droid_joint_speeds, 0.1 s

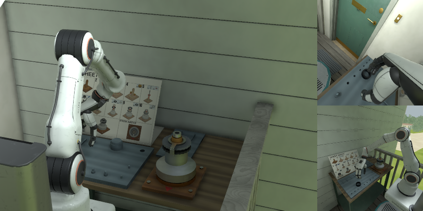R joints -7 22 108 19 77 -137, 496 189 114, -9 -2 -100, -20 98 0, 69, tips 21 22 177, 34 112 178, 9 112 178, -14 57 93, -30 55 85. Torso joints 500. Base. Camera -803 -580 952, 86 29 -42, 32 -95 1

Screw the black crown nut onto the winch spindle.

[-0.35, 0.21, -0.04, 0.22, -0.33, -0.12, 0.48, 0.000, -0.010, 0.000, -0.005, 0.011, 0.000, 0.000, 0.000, 0.000, 0.000, 0.000, 0.013, -0.006, -0.002, 0.016, 0.001, 0.000, 0.000, 0.00]
